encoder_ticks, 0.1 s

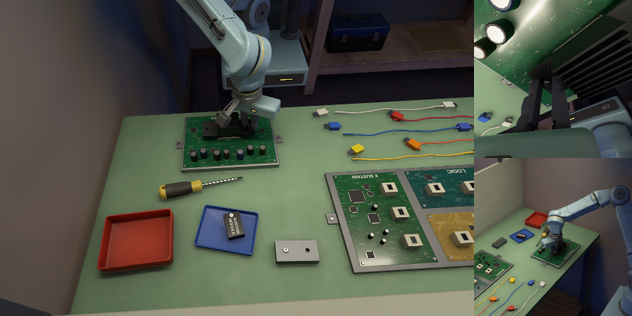R joints 49 50 69 107 -74 75 -134, 543 -43 50, 0 0 -100, -44 -90 0, 15. Torso joints 464. Camera 1055 -79 570, -61 1 -79, 5 100 -3
2602,2616,2833,3260,1207,2903,528,15,464

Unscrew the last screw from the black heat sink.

2534,2516,2680,3268,1379,2779,762,24,464
